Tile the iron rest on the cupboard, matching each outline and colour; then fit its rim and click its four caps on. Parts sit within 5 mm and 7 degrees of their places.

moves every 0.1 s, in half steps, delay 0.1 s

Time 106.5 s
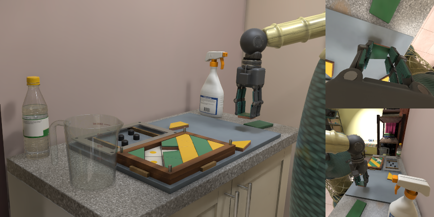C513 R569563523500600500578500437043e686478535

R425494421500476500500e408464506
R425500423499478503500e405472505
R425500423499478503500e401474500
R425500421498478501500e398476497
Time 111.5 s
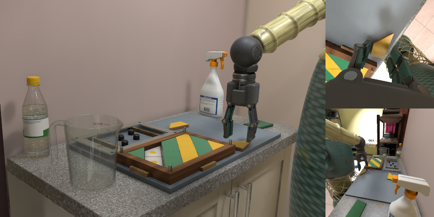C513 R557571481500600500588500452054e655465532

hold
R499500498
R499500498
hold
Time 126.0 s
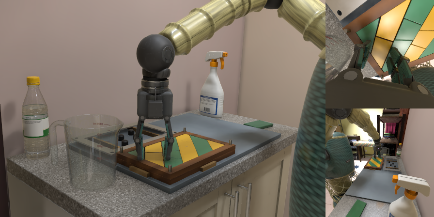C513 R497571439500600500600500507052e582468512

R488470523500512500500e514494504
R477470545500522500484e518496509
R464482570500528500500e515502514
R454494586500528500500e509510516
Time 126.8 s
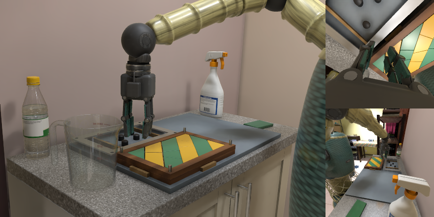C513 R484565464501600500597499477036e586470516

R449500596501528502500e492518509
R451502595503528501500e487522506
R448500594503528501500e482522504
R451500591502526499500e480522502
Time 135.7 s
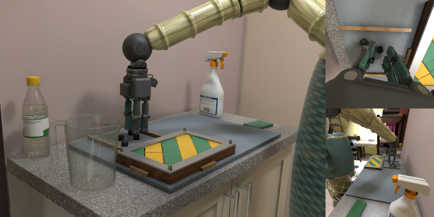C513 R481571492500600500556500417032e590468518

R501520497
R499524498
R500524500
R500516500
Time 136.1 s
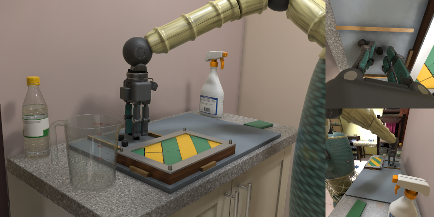C513 R481574492500600500556500417032e589469518

R500506500
hold
R500500500500500500475
R500500500
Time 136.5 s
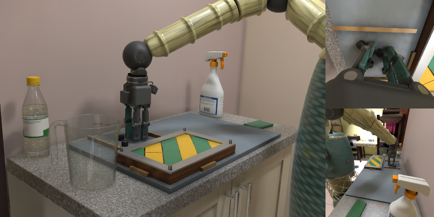C513 R481576492500600500556500417032e589470519

hold
hold
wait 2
R500492500
R500480500
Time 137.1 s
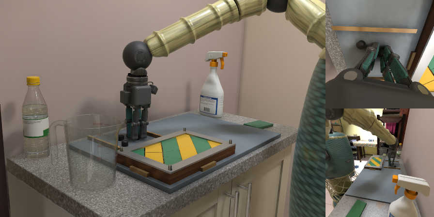C513 R481576492500600500556500417015e589470519

R502462499e512488498
R504444499e518482496
R521440502e533474498
R549450501e554468504
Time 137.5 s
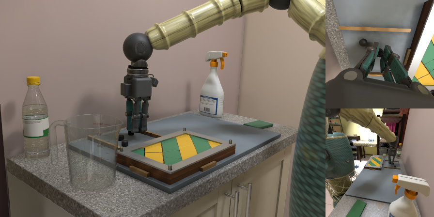C513 R482569492500600500556500417015e591467518

R573470504e567472512
R586486506e575476518
R590498505e575482518
R590500505e577484518
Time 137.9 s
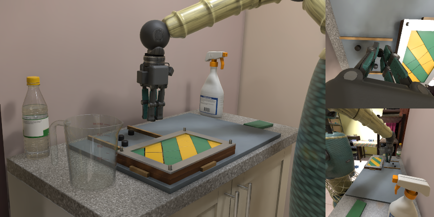C513 R496561493499600500556501417015e606461520

R583500503e569488514
R570502503e560490510
R553508502e542496508
R532512502e521500506
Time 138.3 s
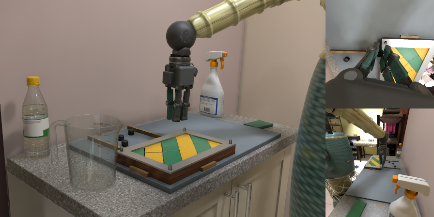C513 R514561494499600500556501417015e621457523

R515514500e506504505
R504514499
R500510500
hold
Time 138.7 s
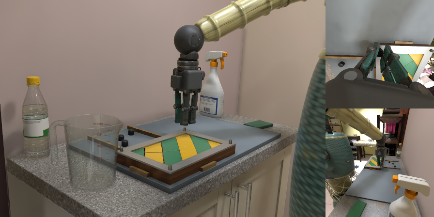C513 R518564494500600500556500417015e624458524

R500502500
hold
hold
hold
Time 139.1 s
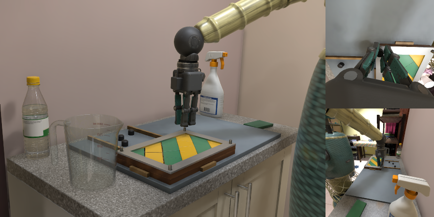C513 R518565494500600500556500417015e624458524

R499502498
R499504498
R500506500
R500506500
R500508500
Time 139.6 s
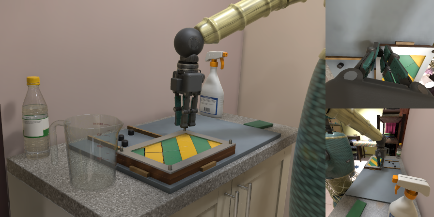C513 R518566494500600500556500417015e624458524

R500508500
hold
hold
R499500498
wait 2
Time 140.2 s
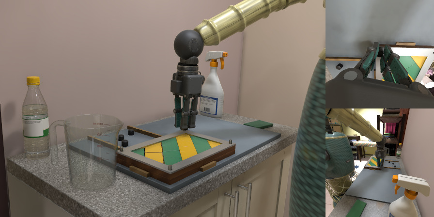C513 R518567494500600500556500417015e623459525

R500504500
R500510500
R500514500
R500514500
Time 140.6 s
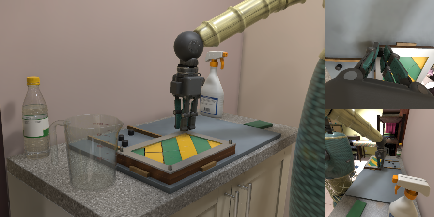C513 R518569494500600500556500417015e623459525

R500518500
R500524500
R500526500
hold
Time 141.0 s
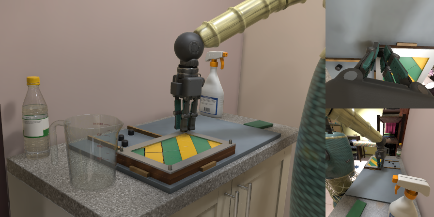C513 R518569494499600500556501417015e622459525

hold
R500514500
R500506500
R500502500e499504504
R500496500e501504504
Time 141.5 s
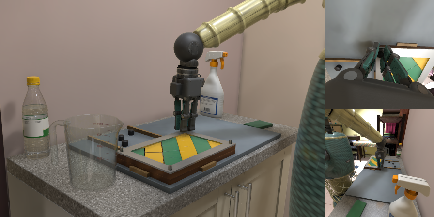C513 R518569494500600500556500417015e622459524

Re501502502
hold
hold
R500500500
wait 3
R500500500500500500512
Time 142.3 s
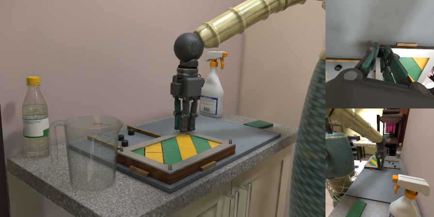C513 R518569494500600500556500417015e623459525

hold
hold
hold
R499492498
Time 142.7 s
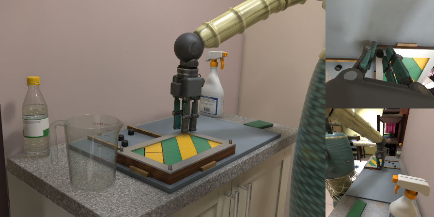C513 R518569494499600500556500417027e623459525

R499476498
R494468502
R478472505499494498500
R455484510499488498500
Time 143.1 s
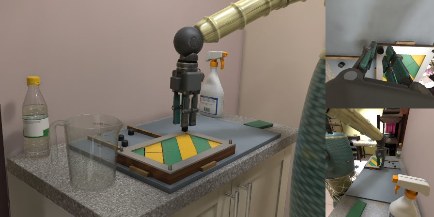C513 R517564494500600500557500418027e624458524

R427494515500488500500e444524503
R410500520500488500500e429532502
R402502521500488500500e422534498
R402502521501488502500e422534493
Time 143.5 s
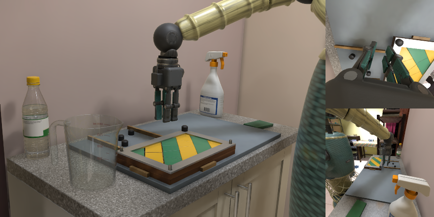C513 R501563498501600499565499424027e613462524

R404500520501488502500e424534491
R410504520503486501500e428536491
R427516515503488501500
R451524509501490502500
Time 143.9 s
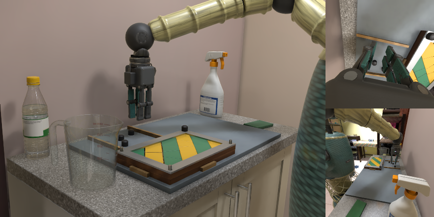C513 R481564502501600500572499430027e596470523

R477526505501490502500
R494526502
R500518500501498502500
R500510500
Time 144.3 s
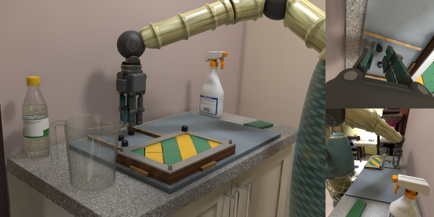C513 R476569503501600500575499434027e589475523

R500506500
hold
hold
hold
R500510500
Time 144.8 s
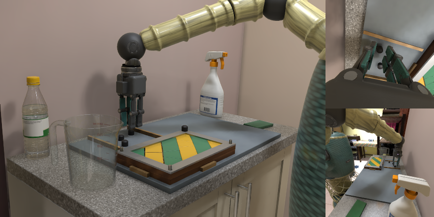C513 R476570503500600500575500434027e589476523

R502520499
R501526497
R500524500
R500516500
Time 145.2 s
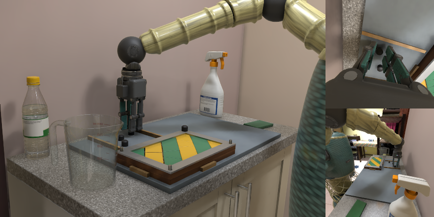C513 R476574503500600500575500434027e588477523

Re500508506
hold
R500498500500500500480
hold
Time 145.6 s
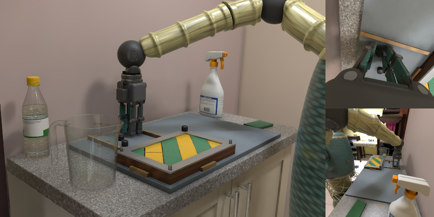C513 R476576503500600500575500434027e588478524

hold
hold
R500498500
R500486500
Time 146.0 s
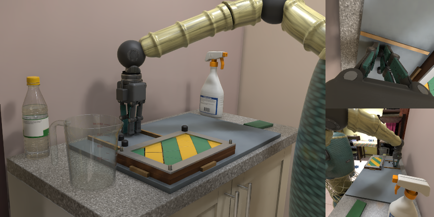C513 R476576503500600500575500434015e588478524

R502468499
R505444496
R516432491e527468493
R545446477e546464500
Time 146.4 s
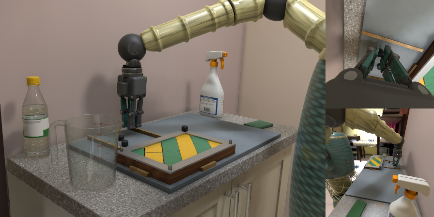C513 R477569503500600500575500434015e590475523

R575470464e563462505
R593488456e569462507
R596496453e569466505
R596500453e568468504
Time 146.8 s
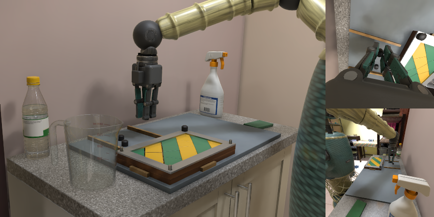C513 R491561496500600501575501434015e602466523

R596500453e568472504
R596500453e566474502
R596500453e567474500
R596500453e566476498
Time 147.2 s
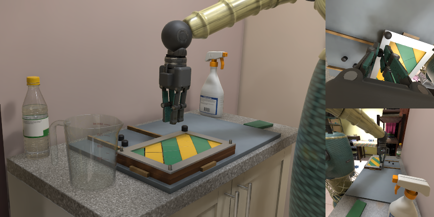C513 R512561486499600501576501434015e618460524

R598500452e566478496
R596500453e565480494
R594500451e563482495
R583502457e553486496
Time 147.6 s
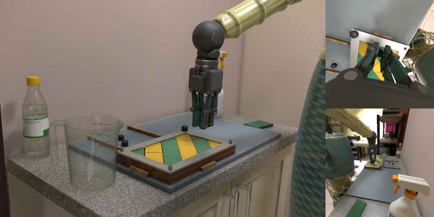C513 R532561476499600501576501434015e632454522

R565504467e541490496
R543510478
R525514488
R511514494
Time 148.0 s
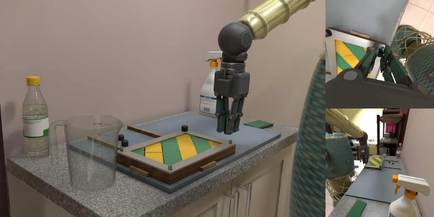C513 R548563468500600500575500434015e642451521

R501512497
R499508498
R500504500
hold
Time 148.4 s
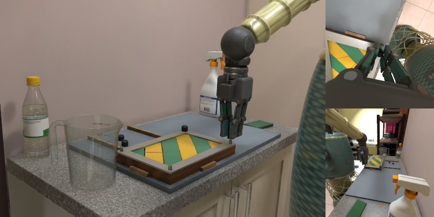C513 R548565468500600500575500434015e641452521

hold
hold
R498502501
R500506500
R500508500
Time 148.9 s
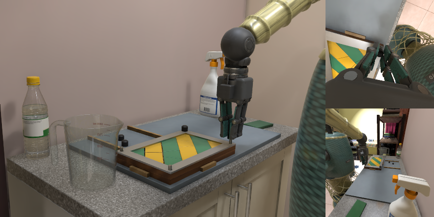C513 R548565468500600500575500434015e641452521

R500506500
R499506498
R500508500
hold
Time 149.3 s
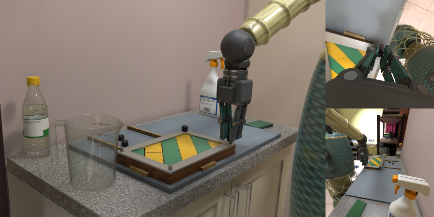C513 R548567468500600500575500434015e640452521

hold
hold
R499504498
R499510498
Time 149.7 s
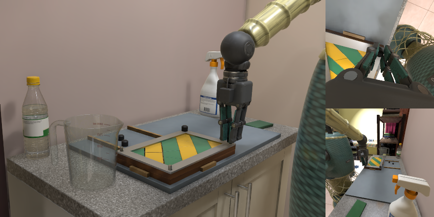C513 R548568468500600500575500434015e640452522

R500514500
R500516500
R500520500e488510508
R500526500
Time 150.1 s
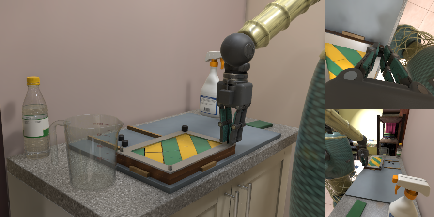C513 R548569468500600500575500434015e639452522

R500528500
hold
hold
hold
R500514500
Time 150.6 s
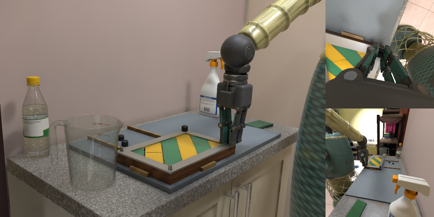C513 R548570468500600500575500434015e638453522

R500506500
R500502500
R500496500
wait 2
R500500500
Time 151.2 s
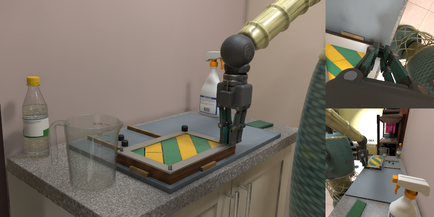C513 R548570468500600500575500434015e638453522

hold
hold
hold
R500500500500500500510
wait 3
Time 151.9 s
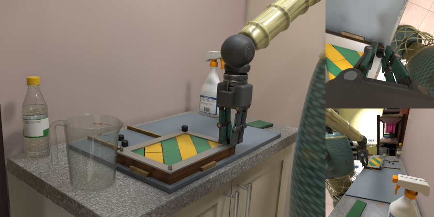C513 R548570468500600500575500434025e638452522

R499494498
R499476498
R492466502500496500500
R477472507500490500500
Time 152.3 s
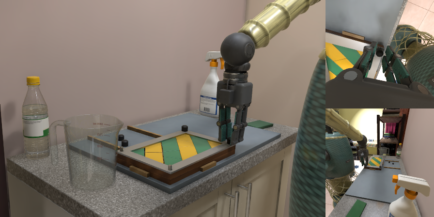C513 R548567468500600500575500434025e640452521

R454484515500486500500e474516510
R424494524500484500500e448524514
R405498530500484500512e428526512
R399500532500484500500e425526509
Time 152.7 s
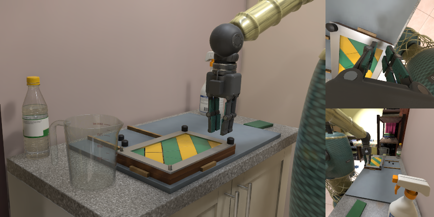C513 R539563471500600500581500442025e635454523

R397502533500484500500e425528507
R397502533501484502500e426530505
R396502531501484502500e427530502
R396500531501484502500e427532500
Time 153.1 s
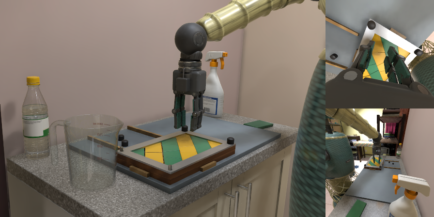C513 R516563478501600500588499452037e618461525

R397500533501484502500e426534498
R397502533503484501500e427536496
R397502533503484501500
R397502533501484502500
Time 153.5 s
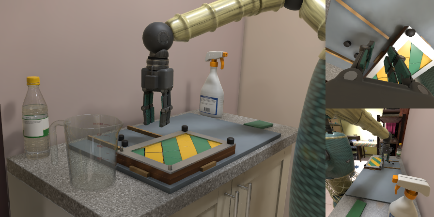C513 R491563486501600500594499465037e597471524

R402504529501484502500
R422514525501484504500e441540493
R447522517501484504500e460538500
R473528508501488502500
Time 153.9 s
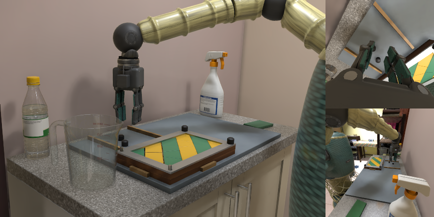C513 R474564491501600500597499475037e586477522

R492528502501492502500
R500520500
R502510499
R500506500
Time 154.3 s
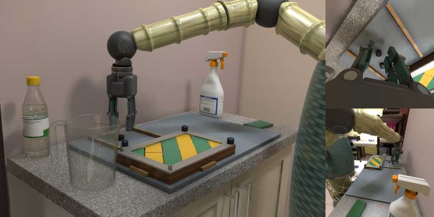C513 R470570493500600500598500481037e583482523

hold
hold
hold
R499508498
R499518498
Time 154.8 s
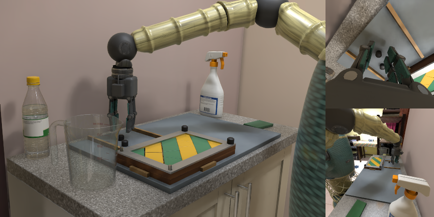C513 R470571493500600500598500481037e583482523

R499526498
R500526500
R502516499
hold
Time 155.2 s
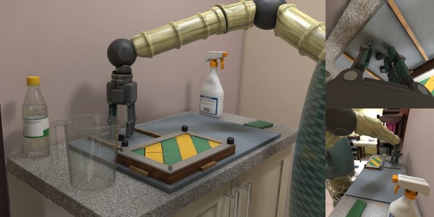C513 R470575492500600500598500481037e582483523

hold
R500498500502500499470
hold
R500500500500500500500
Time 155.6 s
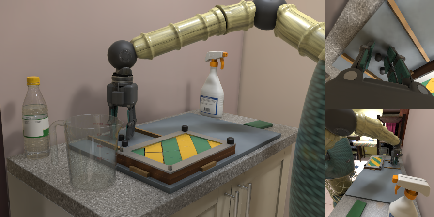C513 R470576492500600500598500481031e582483523

Re502508506
R500498500
R498486501
R499468498
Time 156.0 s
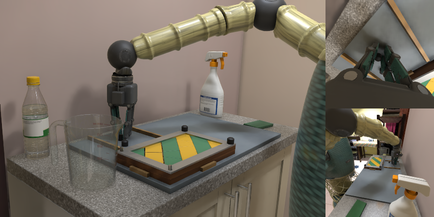C513 R470576492500600500598500481018e582484523

R502446493500506500500
R503432484500512500500e510466486
R508444451500514500500e504464480
R513470420500514500500e495464470
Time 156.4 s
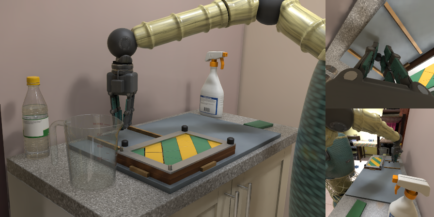C513 R471565491500600500597500477018e584479521

R515488403499514498500e488464464
R517494396499514498500e485466461
R518498398500514500500e483470459
R519500400500514500500e483472459
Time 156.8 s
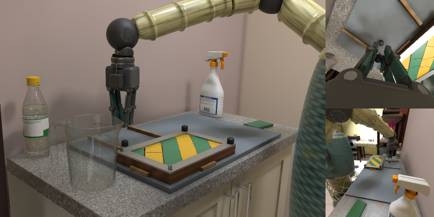C513 R474561468500600501594500465018e581469511

R516502413497514499500
R512504431497514499500
R508508453498512501500
R504512473500508500500
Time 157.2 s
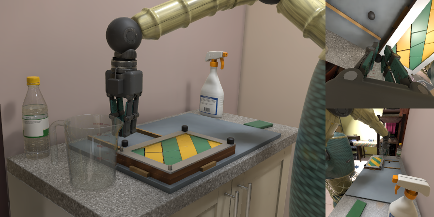C513 R477562452500600500590500457018e578465505

R503514489
R499512496
R500508500
hold
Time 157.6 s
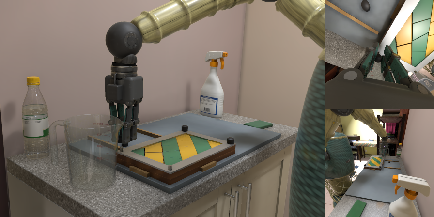C513 R478565449500600500588500453018e576464503

hold
hold
R503502503
R506504506
R506506505
